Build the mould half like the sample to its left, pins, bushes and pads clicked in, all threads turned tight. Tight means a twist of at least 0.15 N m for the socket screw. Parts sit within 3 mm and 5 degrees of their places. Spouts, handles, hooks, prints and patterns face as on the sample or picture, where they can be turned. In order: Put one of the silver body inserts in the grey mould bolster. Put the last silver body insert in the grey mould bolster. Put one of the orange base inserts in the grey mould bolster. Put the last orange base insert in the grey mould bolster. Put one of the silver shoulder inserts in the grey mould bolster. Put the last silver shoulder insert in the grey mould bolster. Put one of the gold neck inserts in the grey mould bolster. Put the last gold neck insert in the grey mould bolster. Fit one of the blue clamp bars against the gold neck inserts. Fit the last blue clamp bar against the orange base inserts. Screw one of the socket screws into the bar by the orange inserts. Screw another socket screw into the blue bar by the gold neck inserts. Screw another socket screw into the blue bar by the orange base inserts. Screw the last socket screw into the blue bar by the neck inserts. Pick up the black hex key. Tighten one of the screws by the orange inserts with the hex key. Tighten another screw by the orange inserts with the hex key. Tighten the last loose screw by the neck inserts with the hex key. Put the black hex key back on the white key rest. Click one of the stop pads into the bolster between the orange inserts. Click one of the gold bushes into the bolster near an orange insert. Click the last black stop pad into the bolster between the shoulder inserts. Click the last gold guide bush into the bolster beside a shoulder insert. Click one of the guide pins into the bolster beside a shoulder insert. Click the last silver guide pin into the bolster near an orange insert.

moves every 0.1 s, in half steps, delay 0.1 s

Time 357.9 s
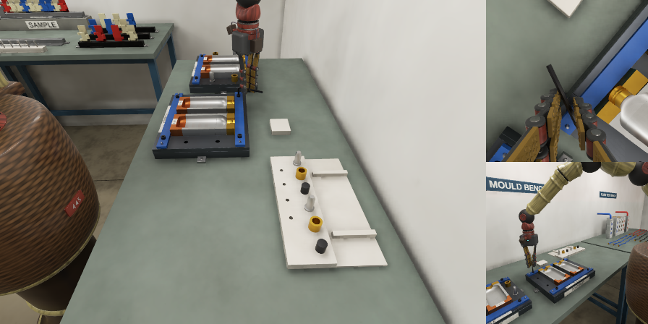C542 R502599459500600501426501433017e433466404

R478504472496512504500
hold
hold
R480502474494502506500
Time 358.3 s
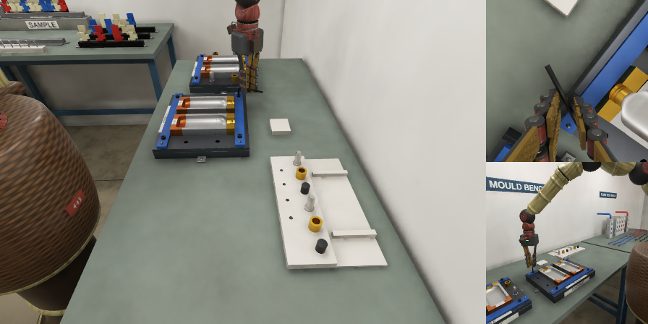C542 R502598459501600503425502434018e432465403

R482502476494492506500
R484502482494474506500
R488500488494460506500
R492500496494450504500
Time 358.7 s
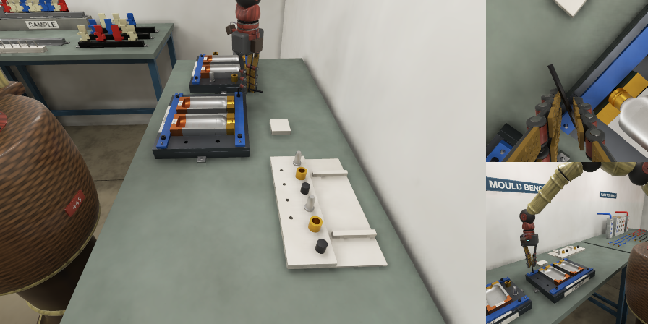C542 R502599459500600502436501423013e433467404

R494500502494450502500
R496500504496462502500
R498498506498478502500
R498500504500490502500
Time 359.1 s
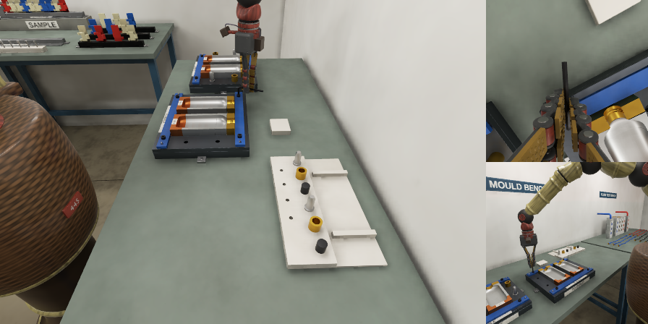C542 R502599459499600499464499407005e434469406

hold
hold
R496498502500500500511
hold
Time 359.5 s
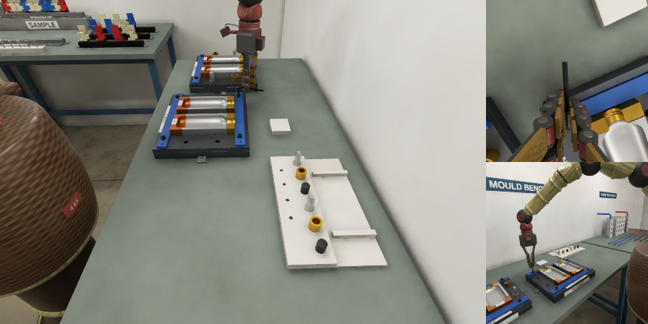C542 R502599459498600498466498406005e434470406

hold
hold
hold
hold
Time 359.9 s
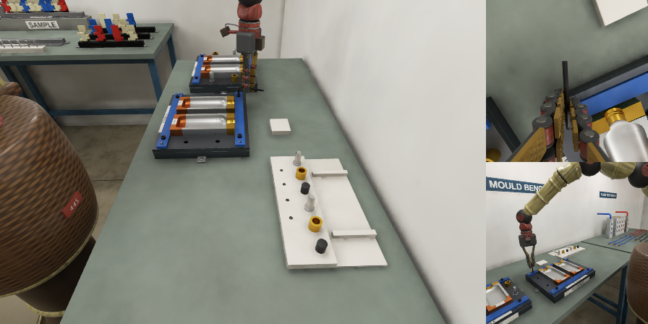C542 R502599460498600498467498406013e434471407

R498496496
hold
hold
R498488498
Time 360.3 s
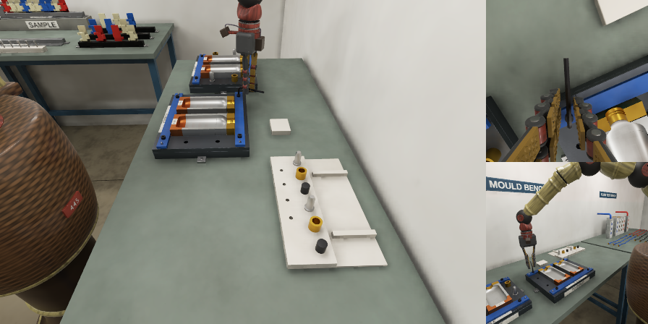C542 R502599460498600498467498406017e434470406

R498480498
R498470498504500498500
R498468496506500498500
R500474494514500498500
